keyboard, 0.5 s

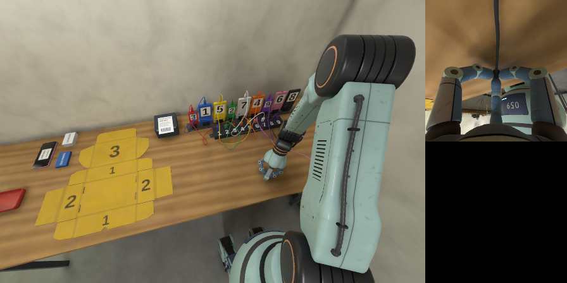R 249 713 307, -19 93 -32, 52 -19 -83, 9, tips 0 -14 132, 11 8 132, -9 5 130. Base. Camera 1509, 0 82 58, 100 0 0

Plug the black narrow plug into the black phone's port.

> d3 r92 w16 i7 q11 j4 x9 index 1 0 0 middle -1 0 1
